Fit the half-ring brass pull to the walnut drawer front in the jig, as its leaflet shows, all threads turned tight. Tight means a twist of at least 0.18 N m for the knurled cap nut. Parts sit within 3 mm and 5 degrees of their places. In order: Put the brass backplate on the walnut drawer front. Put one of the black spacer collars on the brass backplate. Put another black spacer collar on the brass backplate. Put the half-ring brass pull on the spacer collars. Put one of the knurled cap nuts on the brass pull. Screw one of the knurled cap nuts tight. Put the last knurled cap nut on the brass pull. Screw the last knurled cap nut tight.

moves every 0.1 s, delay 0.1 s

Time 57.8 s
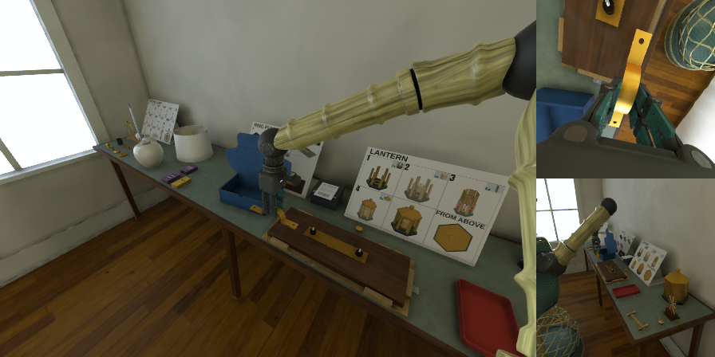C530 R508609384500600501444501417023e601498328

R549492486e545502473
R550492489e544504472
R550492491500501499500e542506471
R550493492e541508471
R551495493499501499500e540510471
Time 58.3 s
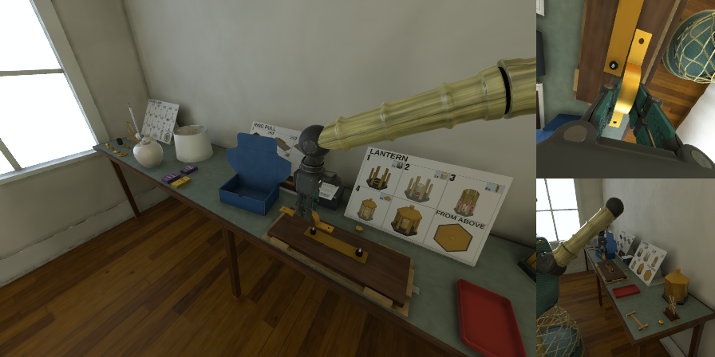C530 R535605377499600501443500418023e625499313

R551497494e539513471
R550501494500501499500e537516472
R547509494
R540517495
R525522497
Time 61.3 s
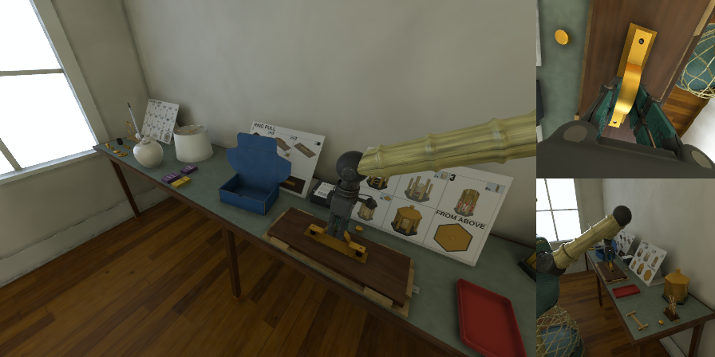C530 R558621371500600500442500419023e643509304

R499505500
R500505500
R500504499
R500502499
R500498500
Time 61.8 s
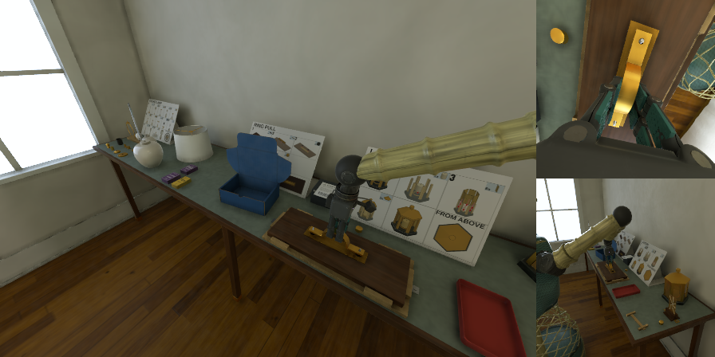C530 R558623371500600501442501419023e642510305

hold
hold
hold
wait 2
R499500500500500500513
hold
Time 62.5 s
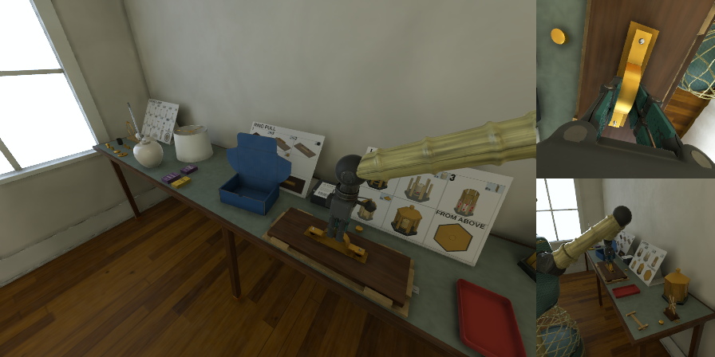C530 R558623371500600500442501419023e642510305

hold
hold
hold
hold
R501484500
R503470502500499500500
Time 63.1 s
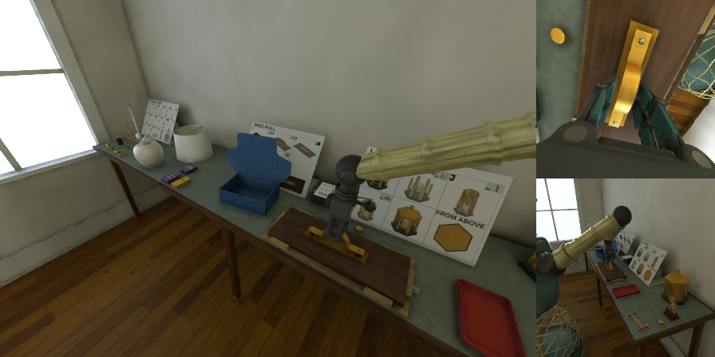C530 R558623371500600500442500419036e642510305

R511472508500493500503e511501487
R519484514499487500503e515511491
R520495515499483500500e513513496
R516499512500482500500e510512498
R512500509501481499500e508511500
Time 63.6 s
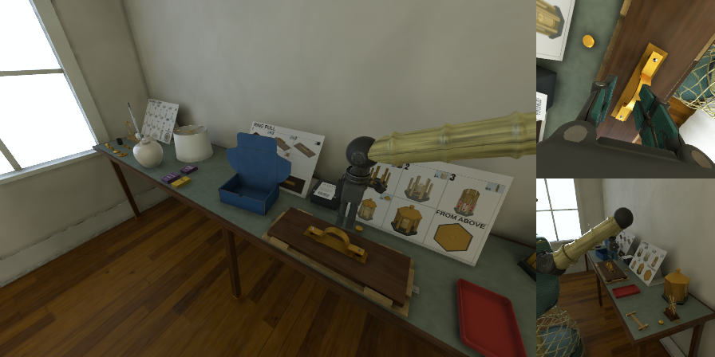C530 R565613376500600500459500409039e647512300

R512502509500481499500e508511500
R512503509500482500500e507511500
R512503509500482500500e507511500
R512503509500482499500e507510500
R512503509500482499500
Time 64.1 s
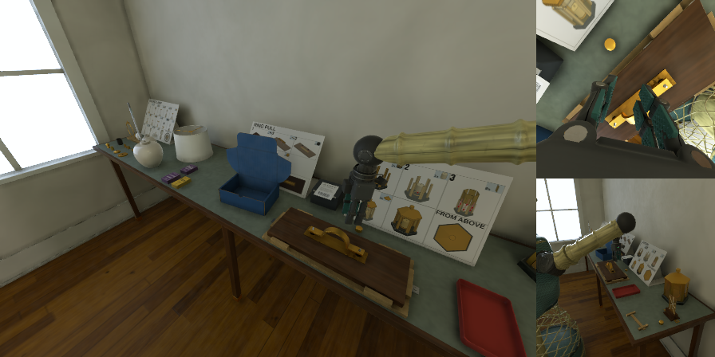C530 R573614381500600500493500400039e652518300

R512504509500481500500
R511504509500481500500
R511504509501482500500
R511504509501482500500
R511505508500482499500e506511501
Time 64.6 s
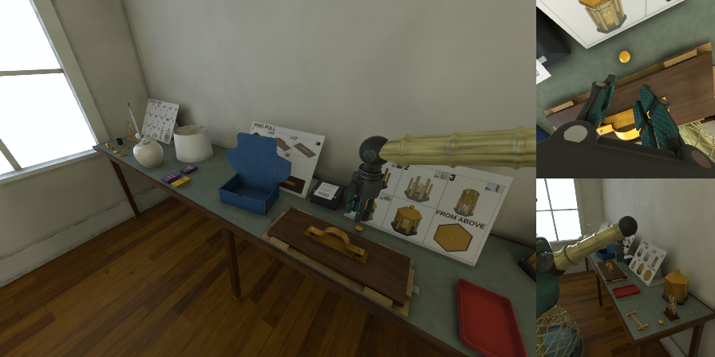C530 R579616386500600500528500404039e655523300

R511506508500482499500
R511508509500482500500
R510508508500482500500
R509509507500482500500
R509510507501482500500
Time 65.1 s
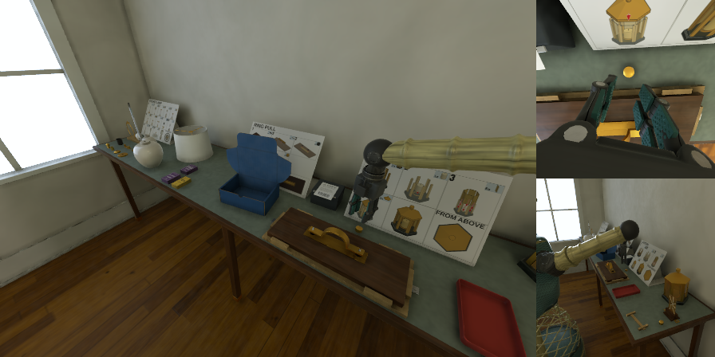C530 R585621391500600500559500419039e657528301

R509513506501482500500
R508517506500483499500e503513504
R505522505500487499500
R503524503500492500500
R501515500500496500500
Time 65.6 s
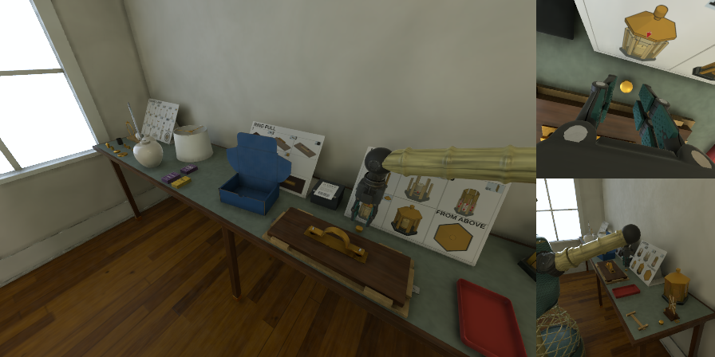C530 R590630394500600500580500440039e658534303

R500505499
hold
hold
hold
R499508499
R499515498
